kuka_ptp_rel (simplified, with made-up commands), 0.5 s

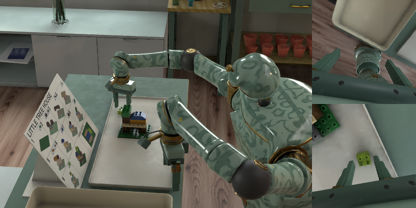R joints 102 74 -90 66 -122 104 -99, 512 -601 832, 0 1 -100, 85 -53 0, 46. L joints 143 39 -99 106 162 -118 107, 462 164 1059, 0 0 -100, 0 -100 0, 110. Torso joints 190. Base. Camera 720 1307 2002, -16 -84 -52, -98 18 1

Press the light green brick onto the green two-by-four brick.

R: PTP_REL {A1 -2.47, A2 -0.42, A3 0.22, A4 -0.67, A5 1.66, A6 -2.99, A7 1.08}
R: GRIP(6.0)
